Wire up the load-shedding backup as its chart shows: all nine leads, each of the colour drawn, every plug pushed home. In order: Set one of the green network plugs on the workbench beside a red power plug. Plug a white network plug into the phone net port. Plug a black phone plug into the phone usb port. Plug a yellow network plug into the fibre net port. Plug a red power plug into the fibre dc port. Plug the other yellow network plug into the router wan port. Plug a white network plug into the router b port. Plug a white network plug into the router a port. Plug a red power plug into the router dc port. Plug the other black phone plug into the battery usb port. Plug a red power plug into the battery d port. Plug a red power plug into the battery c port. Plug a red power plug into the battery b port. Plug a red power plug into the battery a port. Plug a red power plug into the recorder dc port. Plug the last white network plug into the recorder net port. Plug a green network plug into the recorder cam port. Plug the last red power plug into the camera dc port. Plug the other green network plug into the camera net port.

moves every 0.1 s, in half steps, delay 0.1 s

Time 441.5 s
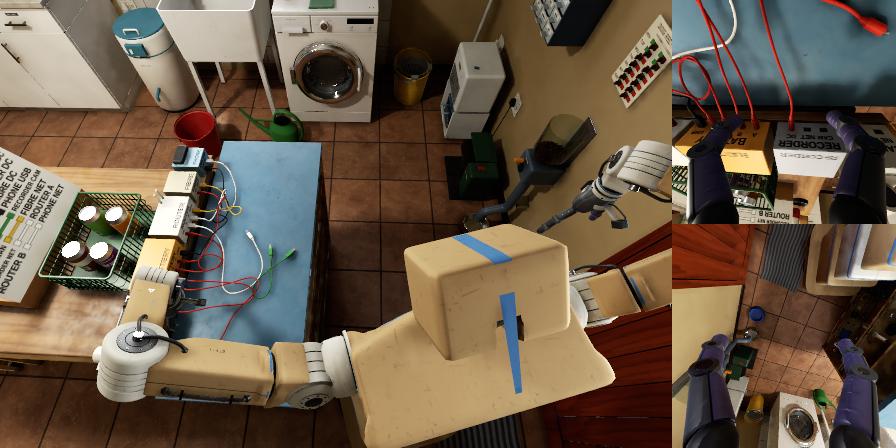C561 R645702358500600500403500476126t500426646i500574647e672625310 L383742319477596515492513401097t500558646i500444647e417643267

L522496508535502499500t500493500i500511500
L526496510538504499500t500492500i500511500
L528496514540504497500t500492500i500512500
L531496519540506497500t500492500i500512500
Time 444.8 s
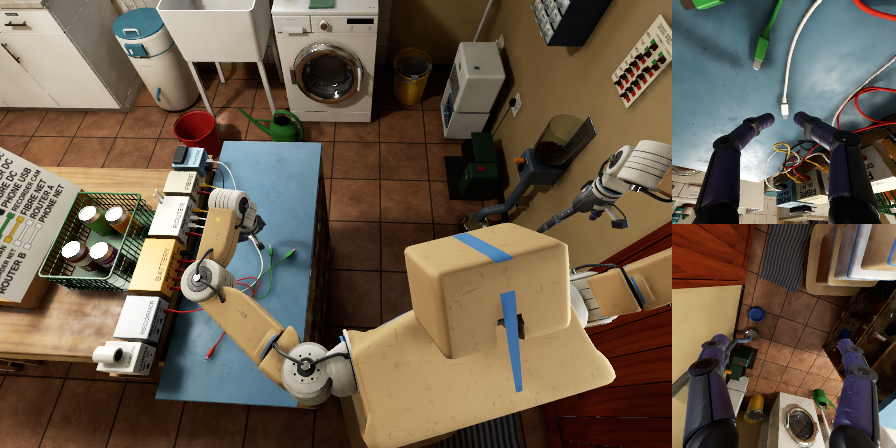C561 R646702358500600500403500476126t500426646i500574647e672625310 L424750379482596523420500440022t500520646i500481647e426679312

L486546519492500515500e541498547
L485554524490500518500e556506552
L488548516
L493536508498500506500
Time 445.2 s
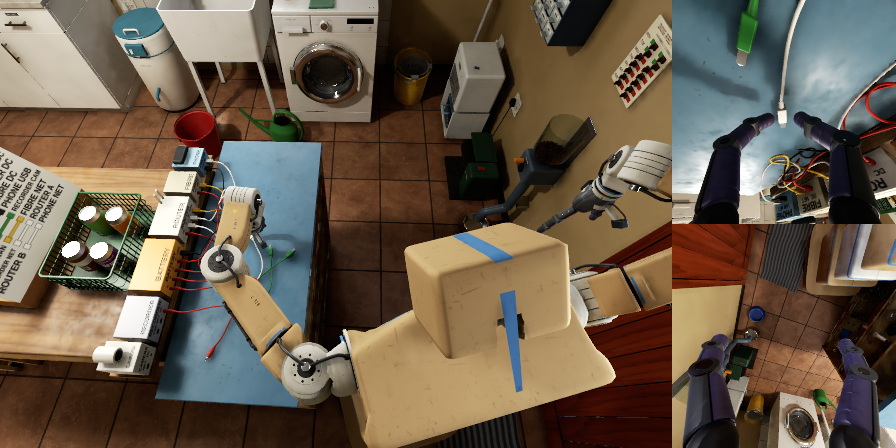C561 R646702358500600500403500476126t500426646i500574647e672625310 L421761383473595516421488440022t500520646i500481647e434680320

L497518500
L498504499
hold
Lt500495500i500504500
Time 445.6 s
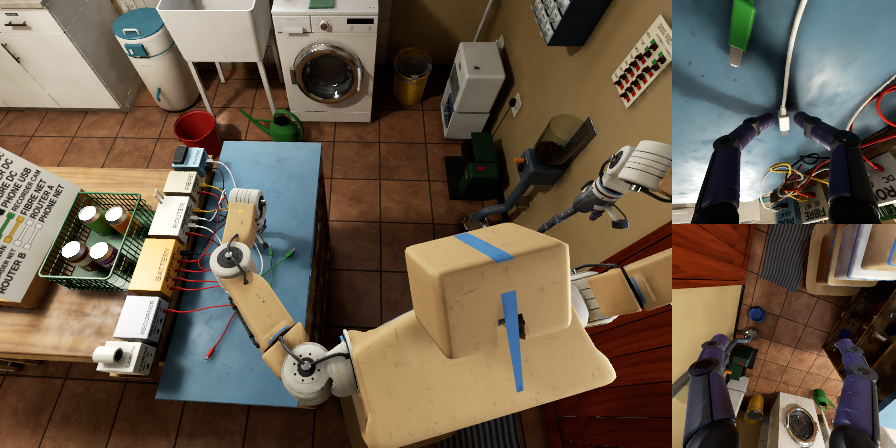C561 R646702358500600500403500476126t500426646i500574647e672625310 L420764384472595516421486440021t500520646i500482646e438682323

hold
Lt500495500i500504500
Lt500495500i500504500
Lt500495500i500504501
